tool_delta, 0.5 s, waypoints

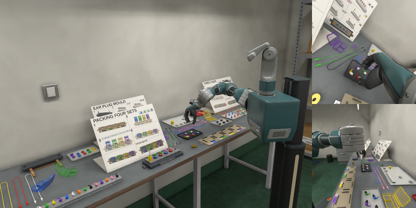R 208 541 1440, -4 100 0, -60 -3 80, 35, tips 15 22 124, 24 71 125, 6 71 125, -10 41 66, -21 39 59. Base. Camera 668, -1 27 96, 100 5 0

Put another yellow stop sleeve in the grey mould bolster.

R415584500501499500499t500499500i500500500m500500500r500500500l499500499 B500500500
